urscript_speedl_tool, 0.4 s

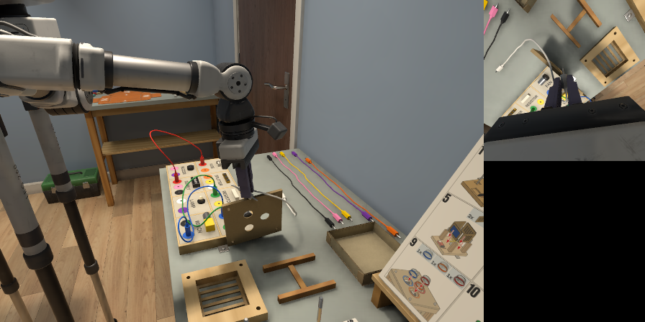R 2 324 548, 11 99 -4, -28 0 -96, 12. Base. Camera 1285, -1 43 90, 100 3 0

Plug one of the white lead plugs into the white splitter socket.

speedl(in_tool([-0.189, -0.108, -0.051, 0.00, -0.46, -0.51]), a=5)
rq_move(255)
set_base([0.000, 0.000, 0.000])
